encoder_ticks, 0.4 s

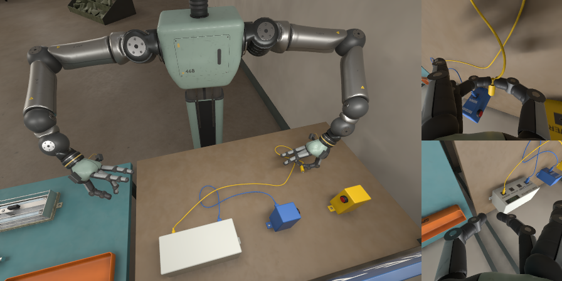R joints 29 90 -41 110 -40 18 20, 520 -370 1023, 44 54 -71, -21 84 50, 17, tips 0 -19 145, 23 102 129, 0 17 146, -23 101 130. L joints 47 86 -70 106 -51 15 3, 424 388 901, 15 -47 -87, 31 86 -41, 2, tips 0 13 129, 23 -86 142, 0 -7 131, -23 -78 145. Torso joints 798. Base. Camera 833 -24 1643, -63 3 -78, 9 99 -4
2376,3072,1586,3299,1595,2255,2273,17,0,-19,145,23,102,129,0,17,146,-23,101,130,2579,3032,1251,3259,1472,2221,2079,2,0,13,129,23,-86,142,0,-7,131,-23,-78,145,798,0,0,2048

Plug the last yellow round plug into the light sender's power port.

2377,3072,1587,3299,1594,2254,2272,18,0,-19,145,23,102,129,0,17,146,-23,102,130,2550,3042,1249,3137,1519,2290,2170,0,0,8,126,23,-88,141,0,1,126,-23,-78,145,798,0,0,2048
